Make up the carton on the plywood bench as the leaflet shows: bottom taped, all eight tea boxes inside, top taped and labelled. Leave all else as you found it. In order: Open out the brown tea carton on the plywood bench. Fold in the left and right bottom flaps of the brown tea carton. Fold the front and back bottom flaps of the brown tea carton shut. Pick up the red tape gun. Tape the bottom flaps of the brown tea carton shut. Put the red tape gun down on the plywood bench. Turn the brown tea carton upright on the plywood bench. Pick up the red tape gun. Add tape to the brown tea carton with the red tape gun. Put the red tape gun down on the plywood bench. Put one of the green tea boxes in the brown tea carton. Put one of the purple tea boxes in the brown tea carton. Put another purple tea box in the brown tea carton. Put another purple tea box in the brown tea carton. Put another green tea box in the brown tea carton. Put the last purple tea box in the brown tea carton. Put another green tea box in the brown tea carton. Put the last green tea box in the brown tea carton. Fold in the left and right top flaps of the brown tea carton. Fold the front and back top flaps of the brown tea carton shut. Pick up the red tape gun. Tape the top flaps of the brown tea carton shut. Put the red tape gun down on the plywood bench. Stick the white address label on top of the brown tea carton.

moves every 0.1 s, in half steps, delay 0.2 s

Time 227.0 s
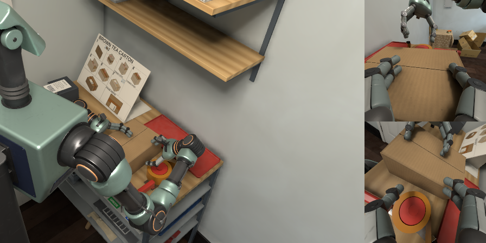C542 R513762485439569538516463592078t500448646i512543647m488542646e513736393 L478766498586528458454509412099t500558646i512442647m488443646e389742453

R502502459513466469500t500501500i500498500m500498500
R497500459513464469500t500513499i500487499m500487499 Lt500504499
R496500457514464466500t500504500i500499500m500499500 Lt500505499
R496500457515464468500t500501500i500499500m500500501
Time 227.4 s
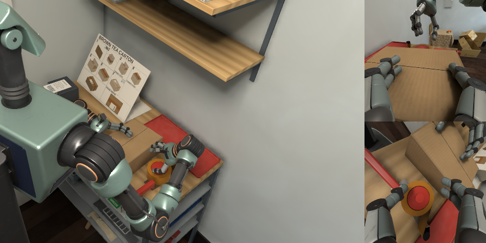C542 R515764475448580531481453586067t500455646i512540647m488540646e515735387 L478766498586528457454509412099t500558646i512442647m488443647e389742453

R495502458513464469500t500498500i500505500m500505500 Lm500501500
R495506460511466468500m500503500
R494510465506470468500t500501500
R493524477496478466500 Lt500506499
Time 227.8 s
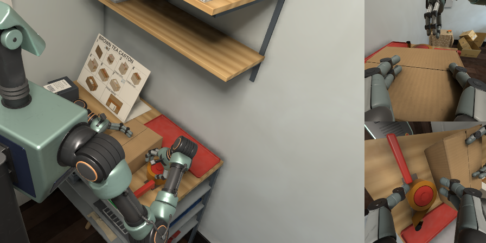C542 R515764467459587528451453574061t500459646i512537647m488537647e515735378 L478766498586528458454509412099t500558646i512442647m488443647e389742453

R493540490486488467500
R492534497484494477500
R494514501490498489500
R497504499496500496500
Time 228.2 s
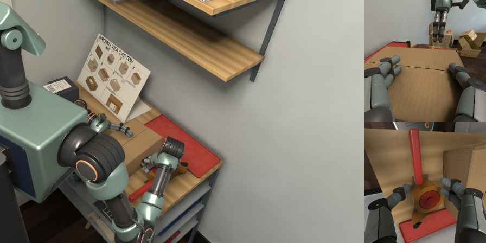C542 R514771462479596520429471564062t500460646i512539646m488539647e505740378 L478766498586528457454509412099t500558646i512442647m488443647e389742453

hold
Lm500500501
Lt500506499
R500500500t500502500i500498500m500498500
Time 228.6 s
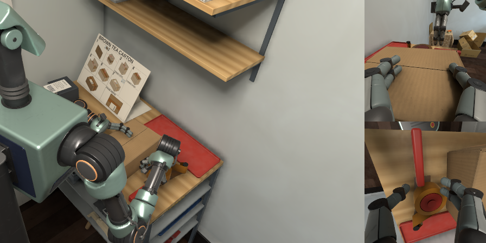C542 R514772462482597516428476565062t500460646i512539646m488539647e499742382 L478766498586528458454509412099t500559645i512442647m488443647e389742453

R500514500496500496500t500510500i500490500m500490500 Lt500507499m500500499
R501532502489500487500t500506500i500496500m500496500 Lm500500499
R497544504485500483500t500501500i500499500m500499500
R496546502484500481500t500505500i500494500m500494500
R496544500485500483500i500489500m500489500 Lm500499500
